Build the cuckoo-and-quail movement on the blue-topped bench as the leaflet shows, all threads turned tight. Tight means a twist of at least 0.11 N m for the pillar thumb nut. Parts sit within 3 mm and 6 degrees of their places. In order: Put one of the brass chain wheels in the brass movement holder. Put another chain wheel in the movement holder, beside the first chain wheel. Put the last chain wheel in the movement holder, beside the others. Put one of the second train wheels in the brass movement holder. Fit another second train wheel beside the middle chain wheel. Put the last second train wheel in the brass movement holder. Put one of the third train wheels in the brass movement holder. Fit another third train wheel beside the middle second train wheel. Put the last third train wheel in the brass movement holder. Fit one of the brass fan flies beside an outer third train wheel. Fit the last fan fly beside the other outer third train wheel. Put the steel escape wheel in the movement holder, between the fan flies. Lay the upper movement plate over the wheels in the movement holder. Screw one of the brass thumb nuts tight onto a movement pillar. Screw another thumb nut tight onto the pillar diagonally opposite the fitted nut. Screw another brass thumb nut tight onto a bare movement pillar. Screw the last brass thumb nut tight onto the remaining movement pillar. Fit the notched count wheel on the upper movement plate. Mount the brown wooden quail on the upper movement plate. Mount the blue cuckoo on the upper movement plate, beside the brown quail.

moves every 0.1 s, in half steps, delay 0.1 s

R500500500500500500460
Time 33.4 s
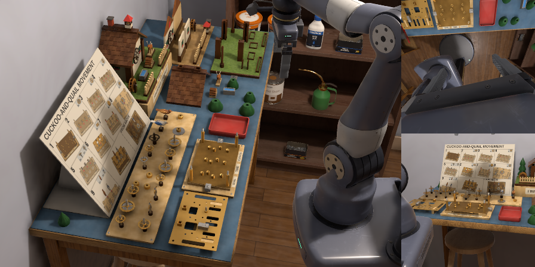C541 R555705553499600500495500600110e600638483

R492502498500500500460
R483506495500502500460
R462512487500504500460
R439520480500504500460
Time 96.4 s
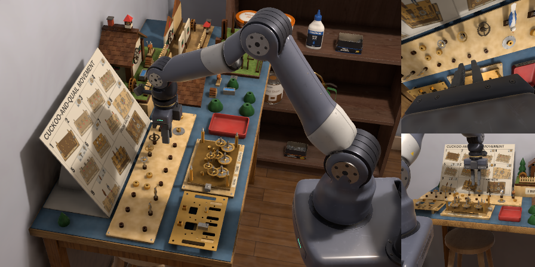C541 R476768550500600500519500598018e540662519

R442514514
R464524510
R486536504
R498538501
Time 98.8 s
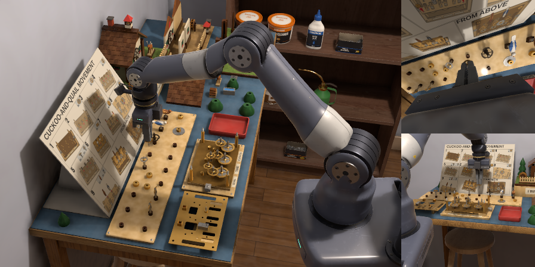C541 R464769553500600500519500598005e531672521

R541452502
R566474503
R589490504
R601496503
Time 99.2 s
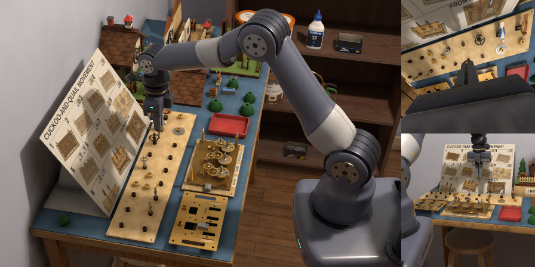C541 R475761553500600500519500598005e539663520

R605498505
R607498505
R603498504
R595500504
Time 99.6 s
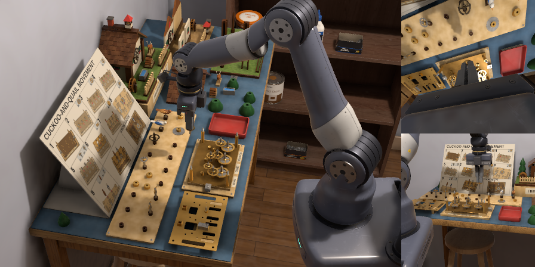C541 R498760554499600500519500598005e553653518

R576508504
R551524503
R529534500
R513534500
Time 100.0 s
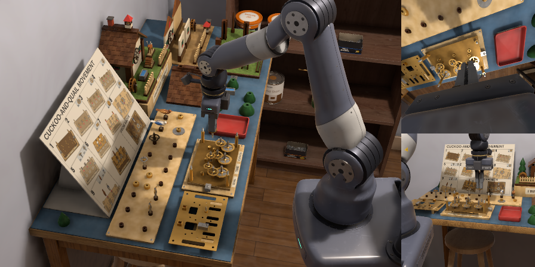C541 R512764555500600500519500598005e561649517

R502524501
R498514499
hold
hold
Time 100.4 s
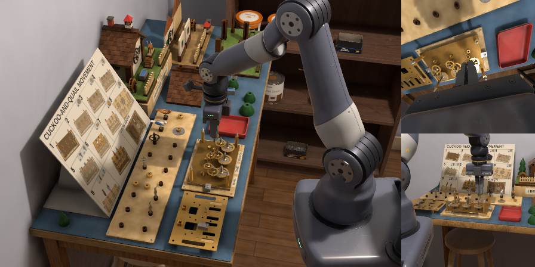C541 R513769555500600500519500598005e559650519

R502500501
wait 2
R501508498
R501518498
R500524500
R502524501
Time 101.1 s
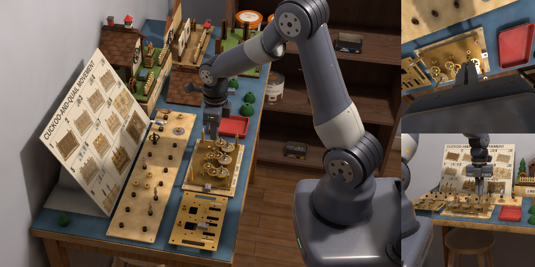C541 R513771555500600500519500598005e558651520

R502522501
R500516500
R501508498
R501504498
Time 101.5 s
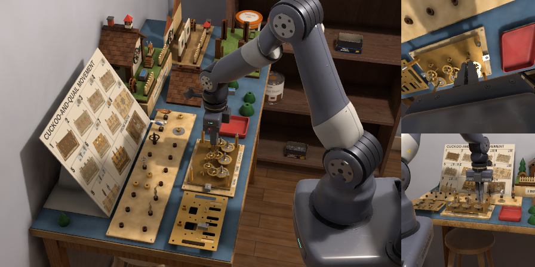C541 R513776555500600500519500598005e556653522

hold
hold
R500500500500500500526
hold
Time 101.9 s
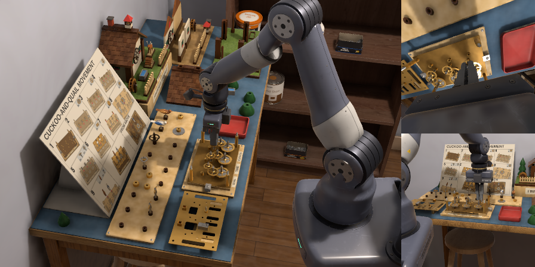C541 R513776555500600500519500598005e556653522

hold
hold
hold
hold
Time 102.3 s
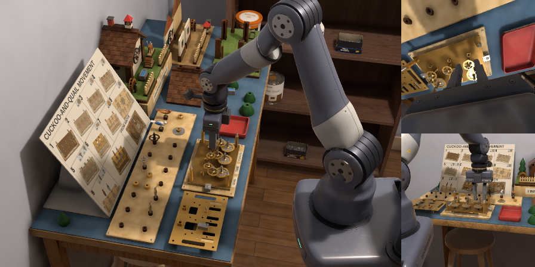C541 R513776555500600500519500598031e555653522

R502494501
R502482501
R497468495
R493456489
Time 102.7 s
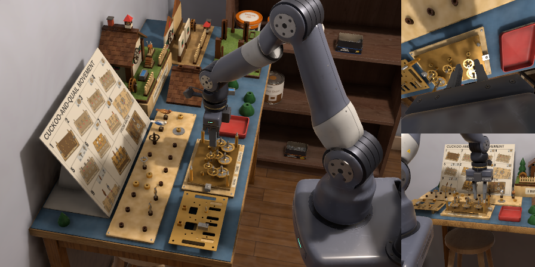C541 R513774555500600500519500598031e556653521

R483464474
R467480450
R452494431
R445500421
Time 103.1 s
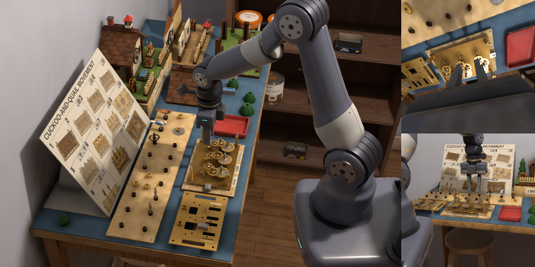C541 R507768547500600500519500598031e558650516

R442502416
R442502416
R442502416
R440502415
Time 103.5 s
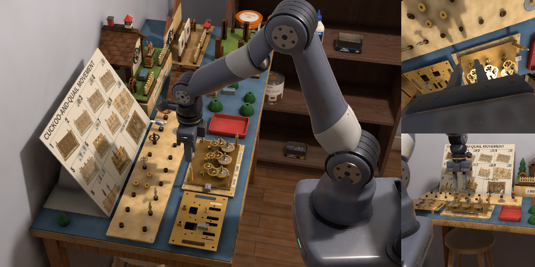C541 R496768531500600500519500598031e552651509

R440502415
R441502413
R441502418
R443502418
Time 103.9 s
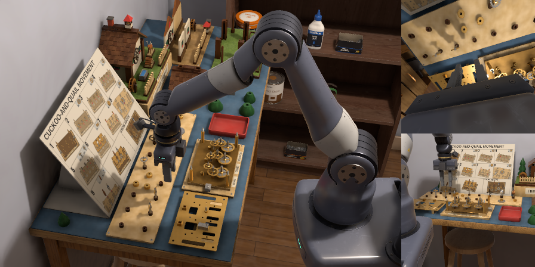C541 R481769510501600500519500598031e544654501

R449504428
R461508442
R474522461
R490536484
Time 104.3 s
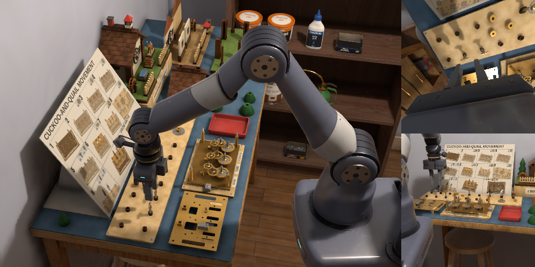C541 R471770495501600500519500598031e537659494

R497540497
R502534501
R502522501
R502510501
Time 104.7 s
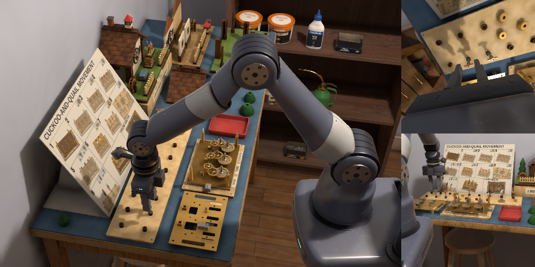C541 R470778494501600500519500598031e532663493

R502504501
hold
hold
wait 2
R502498501500500500488
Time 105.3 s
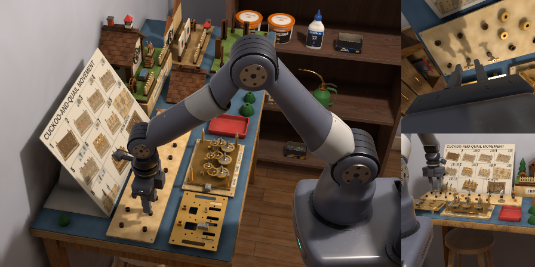C541 R470779494500600500519500598031e532664493

hold
hold
R502498501499500502493
hold
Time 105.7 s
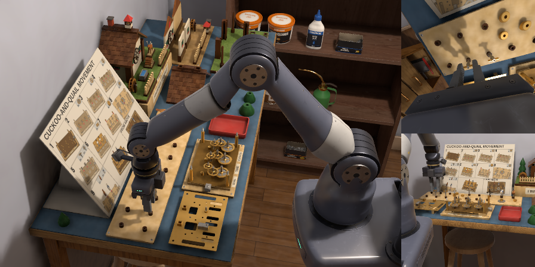C541 R470779494500600500519500598022e532664493

hold
R502498501
R502488501
R502472501
R501446502
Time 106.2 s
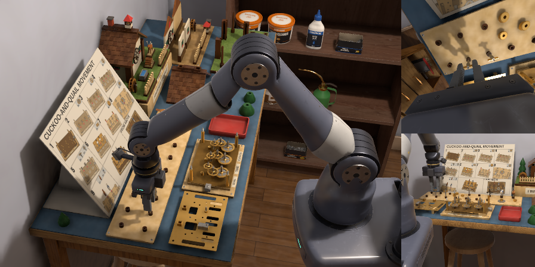C541 R470778494500600499519501598022e532663493

R501428502
R508428509
R518442518
R535464536
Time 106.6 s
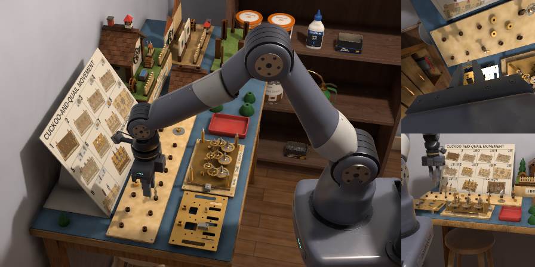C541 R471764495499600499519501598022e539657493

R553484554
R565494568
R570498571
R576498575
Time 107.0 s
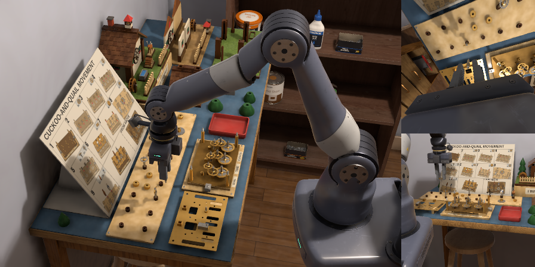C541 R481760505499600499519501598022e548652497

R574498574
R572498572
R566502566
R551510553
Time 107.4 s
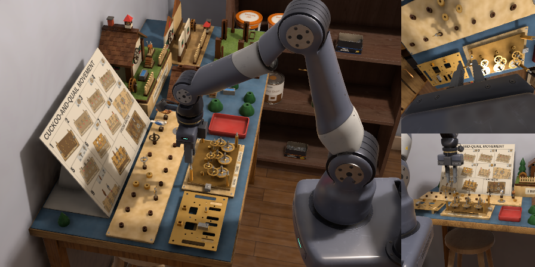C541 R498760523499600499519501598022e557647503

R535520536
R518528518
R505528504
R500518500
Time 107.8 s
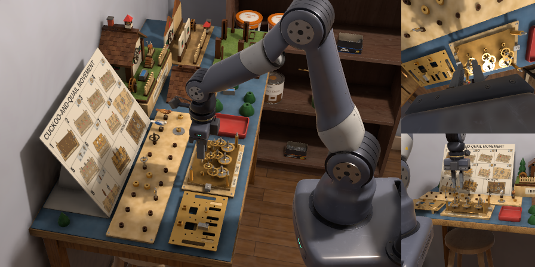C541 R504764530499600500519501598022e559647506

R500508500
hold
hold
hold
R500510500
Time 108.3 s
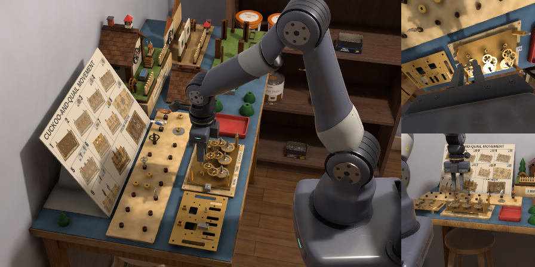C541 R504767530500600500519500598022e558648507

R501522498
R502530499
R502530501
R502526501
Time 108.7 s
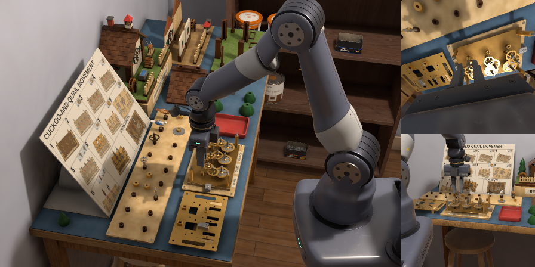C541 R504772529500600500519500598022e555649508

R500520500
R500512500
R502506501
R502502501
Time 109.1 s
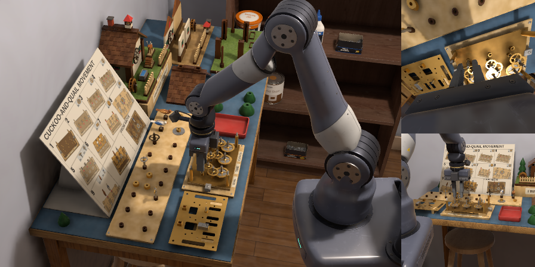C541 R504776530500600500519500598022e552651510

hold
hold
R502502501501500498510
R502502501501500498509
hold
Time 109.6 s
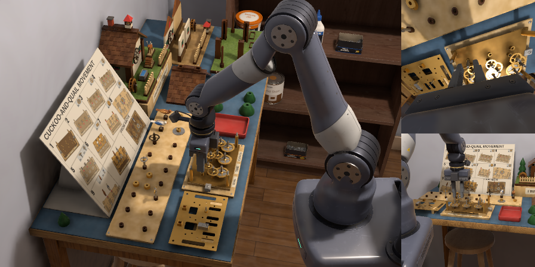C541 R504776530500600500520500598030e552651510

hold
R500492500
R500480500
R497468497
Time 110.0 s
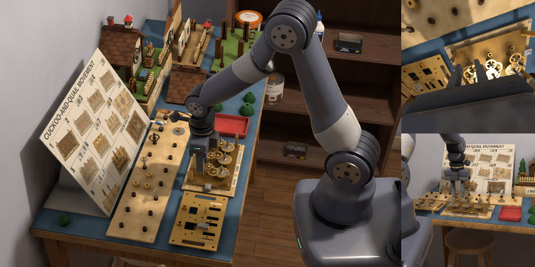C541 R504775530500600500519500598031e552651510

R492458493
R476464484
R455480470
R436496456
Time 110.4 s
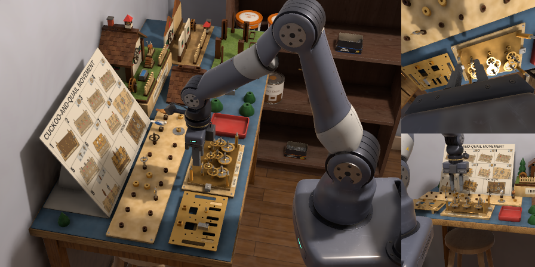C541 R501768527500600500519500598031e555649507

R424502448
R417504444
R417504444
R428508449
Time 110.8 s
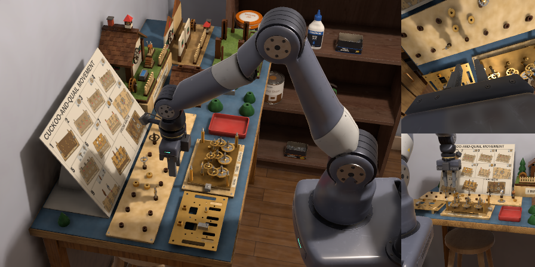C541 R484768516501600500519500598031e546653503

R445514460
R465524477
R484536491
R497540497
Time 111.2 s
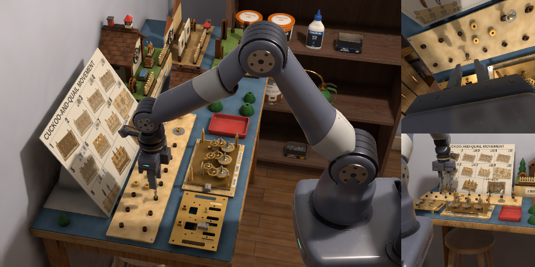C541 R473773508501600500519500598031e537659499

R502534499
R502522501
R504510501
R502502501
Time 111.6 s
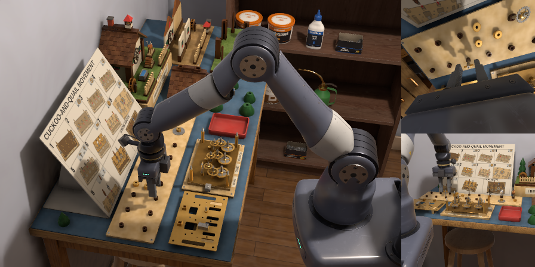C541 R473779508501600500519500598031e533663500

R502500501
hold
hold
hold
R502498501499500502487
